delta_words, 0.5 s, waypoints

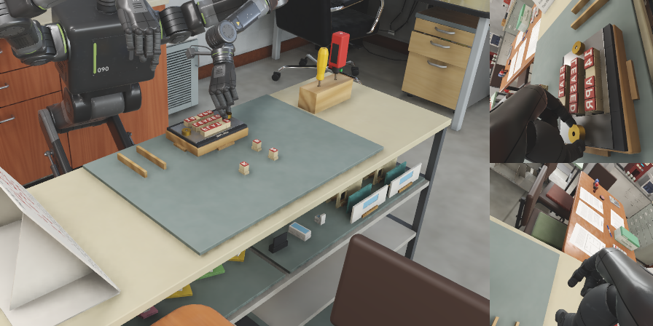R -194 470 1192, 0 100 0, 54 0 -84, 21, tips 15 22 124, 15 72 126, 6 43 74, -10 40 66, -22 39 60. L -20 729 1470, 33 94 -7, 24 -1 97, 9, tips 16 -31 124, 15 -64 125, 7 -44 64, -10 -41 57, -22 -41 52. Base. Camera 793, 2 52 85, 100 -4 0

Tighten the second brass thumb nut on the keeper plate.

R right 0 tipaway 0 open 1t500500500i500500500m500500499l500500500 L right 0 cw 40 close 9t500482494i503518494m500499498r500498499l500499500 B500500500
